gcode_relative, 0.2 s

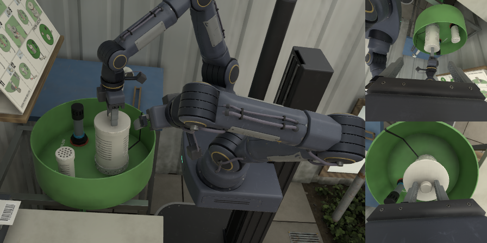R 419 41 990, -1 0 -100, -36 93 0, 39. L 274 272 1182, 26 -63 -73, 93 38 0, 110. Base. Camera 307 965 1749, -9 -77 -63, -99 1 13

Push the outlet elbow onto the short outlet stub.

T1 G91 G1 X-0.1 Y-0.8 Z7.9
T2 G91 G1 X-1.1 Y-0.2 Z-0.6 A-0.1 B0.3 C0.8 S86.0
